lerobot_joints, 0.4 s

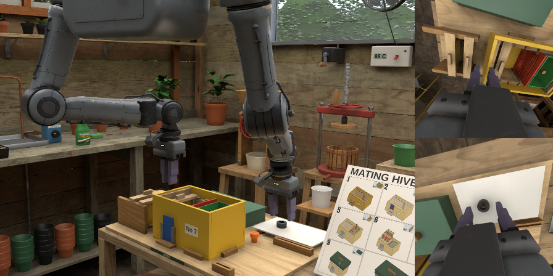R joints 16 2 -26 59 -10 -65 40, 492 -112 872, 14 -1 -99, -10 -100 0, 54. L joints -24 7 -16 115 -9 -90 20, 272 160 978, 0 -1 -100, -9 -100 1, 20. Torso joints 776. Base. Camera -721 -776 1338, 77 61 -17, 62 -78 1
{"right_j1.pos": 15.6, "right_j2.pos": 1.8, "right_j3.pos": -25.9, "right_j4.pos": 58.6, "right_j5.pos": -10.4, "right_j6.pos": -64.8, "right_j7.pos": 40.4, "right_grip.pos": 58, "left_j1.pos": -24.0, "left_j2.pos": 7.0, "left_j3.pos": -15.8, "left_j4.pos": 114.8, "left_j5.pos": -8.5, "left_j6.pos": -89.7, "left_j7.pos": 20.3, "left_grip.pos": 21, "t1.pos": 776.2, "forward.pos": 0.0, "left.pos": 0.0, "turn_left.pos": 0.0}

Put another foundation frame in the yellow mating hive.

{"right_j1.pos": 15.6, "right_j2.pos": 1.8, "right_j3.pos": -25.9, "right_j4.pos": 58.7, "right_j5.pos": -10.3, "right_j6.pos": -64.8, "right_j7.pos": 40.4, "right_grip.pos": 58, "left_j1.pos": -26.6, "left_j2.pos": -1.4, "left_j3.pos": 3.9, "left_j4.pos": 112.9, "left_j5.pos": -13.6, "left_j6.pos": -86.1, "left_j7.pos": 3.4, "left_grip.pos": 29, "t1.pos": 776.2, "forward.pos": 0.0, "left.pos": 0.0, "turn_left.pos": 0.0}
